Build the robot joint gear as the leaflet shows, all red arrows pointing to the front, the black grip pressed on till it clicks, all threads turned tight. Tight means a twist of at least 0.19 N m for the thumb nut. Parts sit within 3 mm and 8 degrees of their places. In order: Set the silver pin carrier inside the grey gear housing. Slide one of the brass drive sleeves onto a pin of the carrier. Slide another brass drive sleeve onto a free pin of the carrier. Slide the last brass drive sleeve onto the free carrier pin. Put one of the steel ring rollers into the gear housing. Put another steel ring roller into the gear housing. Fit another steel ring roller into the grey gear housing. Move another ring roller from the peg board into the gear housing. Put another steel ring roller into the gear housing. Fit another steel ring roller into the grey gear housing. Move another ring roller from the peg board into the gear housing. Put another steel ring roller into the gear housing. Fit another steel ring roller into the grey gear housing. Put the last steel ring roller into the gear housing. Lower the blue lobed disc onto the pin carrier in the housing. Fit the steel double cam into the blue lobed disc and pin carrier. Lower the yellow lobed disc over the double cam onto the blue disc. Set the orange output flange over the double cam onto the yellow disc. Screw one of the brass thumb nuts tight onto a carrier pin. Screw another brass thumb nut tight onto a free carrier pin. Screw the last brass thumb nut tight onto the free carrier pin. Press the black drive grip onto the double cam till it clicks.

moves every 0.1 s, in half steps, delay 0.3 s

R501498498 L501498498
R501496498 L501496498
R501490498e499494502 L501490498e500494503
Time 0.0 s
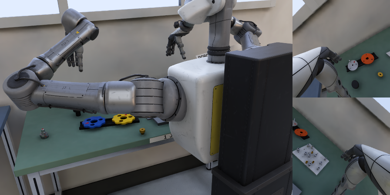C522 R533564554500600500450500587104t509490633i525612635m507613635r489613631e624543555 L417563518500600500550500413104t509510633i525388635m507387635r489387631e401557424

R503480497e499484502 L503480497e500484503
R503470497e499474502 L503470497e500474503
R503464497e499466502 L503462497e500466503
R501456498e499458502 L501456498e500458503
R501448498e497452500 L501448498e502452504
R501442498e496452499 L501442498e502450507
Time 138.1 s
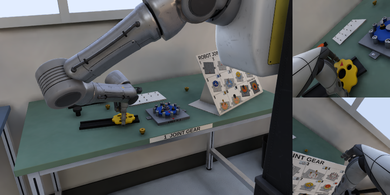C522 R623538565500600500465500594104t509490633i525612635m507613635r489613631e711487503 L467620496500600500514500401073t509510633i516388634m506453580r489457571e443543391

Lt501493501i500505501
Lt500497501i500502501
Lt500493502i500506502m500500498r500500498
Lt500488502i500511503m500500496r500500497
Lt500488502i500512503r500500497
L500496500t500489502m500500497r500500497
L499492497t500489501m500500497r500500497
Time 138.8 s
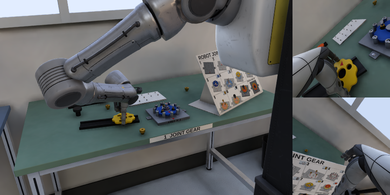C522 R623538565500600500465500594104t509490633i525612635m507613635r489613631e711487503 L467620496500600500514500401067t510505634i516390635m506453579r489457570e443543391

L499486497t500488501m500500497r500500497
L501486498t500487501i500509502m500500497r500500497
Lt500488502m501500497r500499497
Lt500488502m501500497r500499497
Lt500488502m500500497r500499497
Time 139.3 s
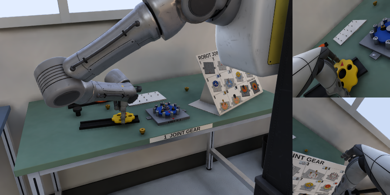C522 R623538565500600500465500594104t509490633i525612635m507613635r489613631e711487503 L466618496500600500514500401066t509505634i516392636m506453574r489457565e442542391

Lt500487502i500507502m500500497r500499498
L501484498t500476502i500517503m500499499r500498499
L501458498502502501500t501463501i501530503
L511442502502518501500t501459500i501536502m500499500e472446512
L529440505500546500500t501460500i501537502m500499499
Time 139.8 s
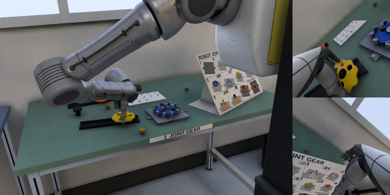C522 R623538565500600500465500594104t509490633i525612635m507613635r489613631e711487503 L467618496500600500514500401067t509506634i516393636m507453569r489455561e442542391

L545454510498568499500t501460499
L552474514498578499500t501459499r500500499
L556488514498582499500t502460499
L556494514499582497500t501460499
L555496513501582498500t501461499
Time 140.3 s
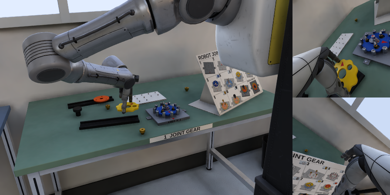C522 R623538564500600500465500594104t509490633i525612635m507613635r489613631e711487503 L475606498499600500472500404065t510504634i517393636m507451568r489454561e434524399

L552496514500582500500t501461499
L552496514498582499500t501461499e516444620
L556494514498582499500t501461499
L562494513498584499500t501461499
L559496514498584499500t501461499m500500499
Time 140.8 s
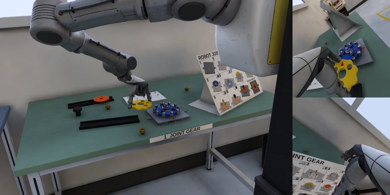C522 R623538565500600500465500594104t509490633i525612635m507613635r489613631e711487503 L487605502499600501418500442065t510503634i517393636m507451568r489454560e432508421

L558496515498584499500t501461499
L558496515498584499500t501461499e554528598
L556498514499584502500t501461499e560520600
L556498514499582502500t501461499e567520596
L550502513497574501500t501461499e568520586
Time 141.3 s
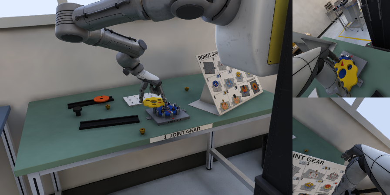C522 R623538565500600500465500594104t509490633i525612635m507613635r489613631e711487503 L502605506500600501401500513065t510503634i517393636m507451567r489454560e440511443

L541506510498558499500t502461499e559516566
L525506505500538500500t502461499
L510502499t502461499
Lt502461499
Lt502461499
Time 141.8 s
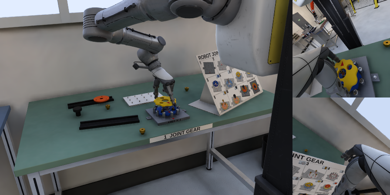C522 R624538565500600500465500594104t509490633i525612635m507613635r489613631e711487503 L515606509500600500428500569065t510503634i517393636m507451567r489454560e455515464

Lt502461499
Lt502461499
Lt502461499
L498500499498500499500t502461499
L497504501495500497500t502461499
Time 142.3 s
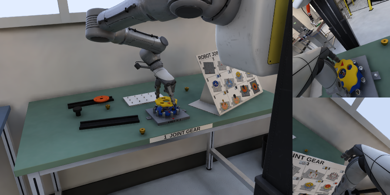C522 R624538565500600500465500594104t509490633i525612635m507613635r489613631e711487503 L515606509500600500431500572065t510503634i517393636m507451567r489454560e457516467

L496512500t502461499
L499520497t502461499
L499522497t502461499
L499520497t502461499
L499512497t502461499
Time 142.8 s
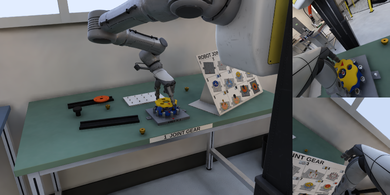C522 R624538565500600500465500594104t509490633i525612635m507613635r489613631e711487503 L515608510501600498431503572065t510503634i517393636m507451567r489454560e459517467

Lt502461499
Lt502461499
Lt502461499
Lt502461499
Lt502461499
L498502496t502461499
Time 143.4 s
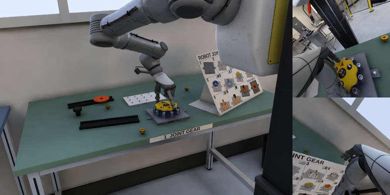C522 R624538565500600500465500594104t509490633i525612635m507613635r489613631e711487503 L515612510501600498431502572065t510503634i517393636m507451567r489454560e460520467

L498508496501498498500t502461499
L499512497t502461499
L499512497t502461499
L499510497t502461499
Lt502461499
Lt502461499
Lt502461499
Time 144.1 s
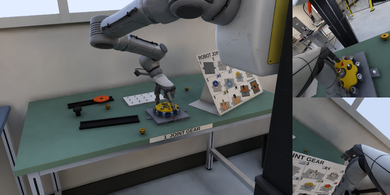C522 R624538565500600500465500594104t509490633i525612635m507613635r489613631e711487503 L515614510502600498430503571065t510503634i517393636m507451567r489454560e460522467

Lt502461499
Lt502460499
Lt502460499
L497498498t502461499
Lt502460499
L498498496t502460499
Lt502460499
Lt502460499
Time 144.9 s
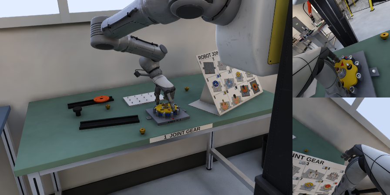C522 R624538565500600500465500594104t509490633i525612635m507613635r489613631e711487503 L515615510502600498430503571065t510503634i517393636m507451567r489454560e460522467

Lt502460499
Lt501474501i500524503
L499496497t500494501i500505501
Lt500501500i500499500
hold
Lt500500501
Lt500500501i500501500
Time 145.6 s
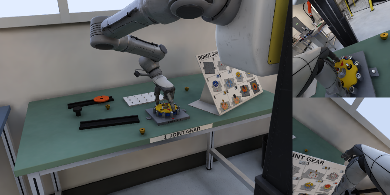C522 R624538565500600500465500594104t509490633i525612635m507613635r489613631e711487503 L515615510502600498430503571067t510504634i517391635m507451567r489454560e460522467

L499496497t500501500i500499500
Lt500502500m500500501r500501501
L498488499500498500500t500503499i500498500m500501505r500502504
L496462500500496500500m500501505r500502505
L479444509502484501500i500499500m500500506r500501506e477462491
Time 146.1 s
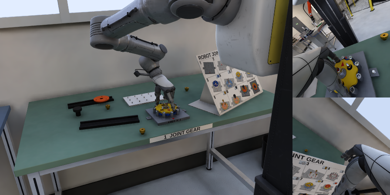C522 R624538565500600500465500594104t509490633i525612635m507613635r489613631e711487503 L515614510502600498430503571069t509506634i517390635m507451567r489454560e460522467

L442452529502456501500t500502499m500500506r500501506e464464474
L408470551500428500500t500501500i500498499m500501506r500501505e460478461
L390488561501412498500t500501500m500501505e462492455
L385498563500410500500i500499500r500500502e470498457
L385502563502408501500e475502467
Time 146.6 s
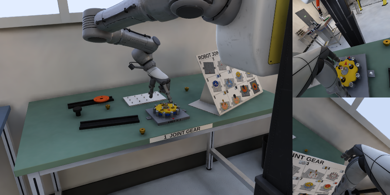C522 R624538565500600500465500594104t509490633i525612635m507613635r489613631e711487503 L507605514501600499416501554072t509509633i517389635m507452576r489456568e455515464

L387502564502408501500e481500473
L387502564502408501500e487500479
L387502564502410501500e494500487
L387504564501410503500e500496500
L387504564501408503500e505492512
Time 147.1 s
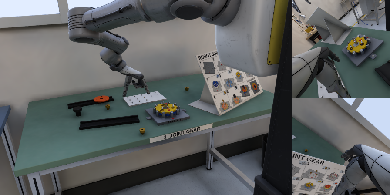C522 R623538565500600500465500594104t509490633i525612635m507613635r489613631e711487503 L478605532502600500403502475073t509510633i517388634m507453580r489457571e446514453

L387502566502408504500e512488523
L390502566502408504500e523486541
L391506564501410503500e540490558
L400510560501418503500e557502570
L430522545502442504500
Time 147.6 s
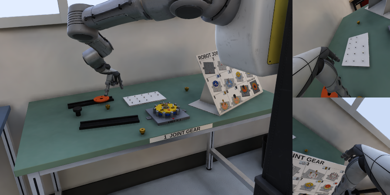C522 R623538565500600500465500594104t509490633i525612635m507613635r489613631e711487503 L448606550501600499453500412073t509510633i517388634m507453580r489457571e446511454

L460528525501466505500
L483522506
L496506500502496504500
hold
hold
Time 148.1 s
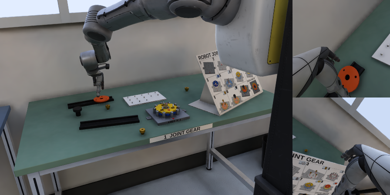C522 R623538565500600500465500594104t509490633i525612635m507613635r489613631e711487503 L429611562501600499505499400073t509510633i517388634m507453580r489457571e457514467

L506514497
L508530498499502502500
L506534497
L503526495
L501520494
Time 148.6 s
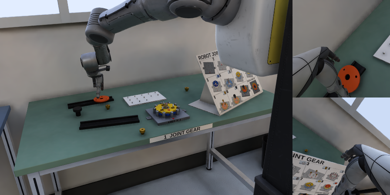C522 R624538564500600500465500594104t509490633i525612635m507613635r489613631e712487503 L429613562500600500505500400073t509510633i517388634m507453580r489457571e459516468

L501516494
L504510493
hold
hold
hold
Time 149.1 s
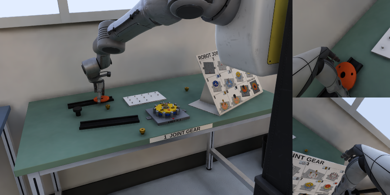C522 R623538565500600500465500594104t509490633i525612635m507613635r489613631e712487503 L429620562500600500504500400073t509510633i517388634m507453580r489457571e466527470

hold
Lt500498501i499504501
Lt501495501i500508501
hold
Li500505500
Lt500499500i500505500
Li500505500
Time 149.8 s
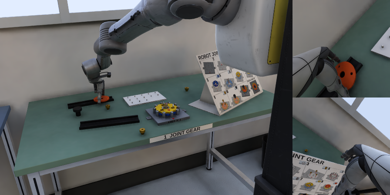C522 R624538565500600500465500594104t509490633i525612635m507613635r489613631e712487503 L429621562499600500504500400069t509508634i516393635m507453580r489457571e467528471

Lt499505499i500505500
Li500505500
Li500505500
Li500505500
Li500505500
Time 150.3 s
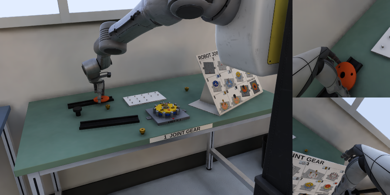C522 R624538565500600500465500594104t509490633i525612635m507613635r489613631e712487503 L429621562499600500504500400062t509506634i516401635m507453580r489457571e467528471

Li500505500
Lt500494501i500503500
Lt500487503i500508500m500500498r500500498
Lt501480503i501514499m500500496r500500497
Lt500480503i501518499r500500497
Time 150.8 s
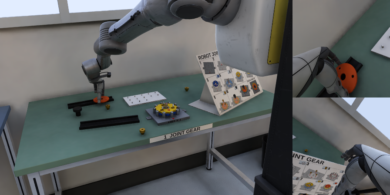C522 R624538565500600500465500594104t509490633i525612635m507613635r489613631e712487503 L429621562499600500504500400064t509510633i516408635m507453580r489457571e467528471

Lt500481503i501519499m500500497r500500497
L504494493t500482502m500500497r500500497
L504490493t499482502m500500497r500500497
L501484494t500481502m500500497r500500497
L503482495t499481502m500500497r500499497
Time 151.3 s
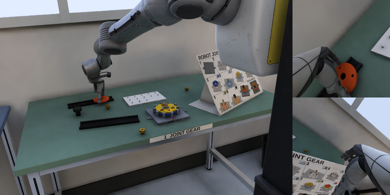C522 R624538565500600500465500594104t509490633i525612635m507613635r489613631e712487503 L429621562499600500504500400060t509507634i516408635m507453576r489457568e467528471

L504486493t499481502m500500497r500499497
L504490493t499482502m500500497
Lt499482502m500499497r500499498
Lt499482502
Lt499481503r500498499
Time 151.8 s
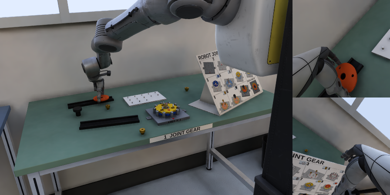C522 R623538565500600500465500594104t509490633i525612635m507613635r489613631e712487503 L429619562499600500504500400060t509506634i516408636m507453571r489456563e464524469

Lt499481503
L503478495500502500500t499472502i502527496
L504452493t500466502i503533494e472448496
L516436481500518500500t500465502
L535436463500548500500t499465501i503533494
